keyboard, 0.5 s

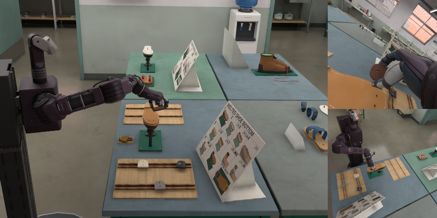R -3 753 1680, 26 95 18, 96 -26 -3, 45, tips 13 7 105, 20 63 105, 5 65 105, -9 36 47, -18 35 43. Base. Camera 970, 1 41 91, 100 -2 0

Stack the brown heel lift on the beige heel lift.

> a35 r16 w110 i5 q4 j12 x15
